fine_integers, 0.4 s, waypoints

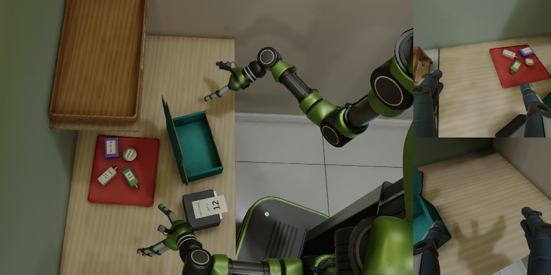R 561 -355 973, 74 0 -67, 0 -100 0, 126, tips 0 -75 146, 12 74 147, -12 74 147. L 559 245 1050, 74 -1 -67, 0 -100 1, 126, tips 0 75 145, 12 -74 147, -12 -74 147. Base. Camera 399 447 2468, 7 -36 -93, -94 -34 6
56069,-35547,97322,28698,68,12731,12610,0,-7486,14559,1151,7363,14674,-1152,7363,14674,55933,24460,105032,28653,19,12733,12610,0,7518,14543,1152,-7409,14653,-1152,-7409,14653,0,0,0

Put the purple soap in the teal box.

56108,-35872,97191,28713,59,12731,12610,0,-7483,14560,1151,7360,14675,-1152,7360,14675,55951,24108,105093,28681,-4,12746,12610,0,7519,14542,1152,-7410,14652,-1151,-7410,14652,113,1312,-192
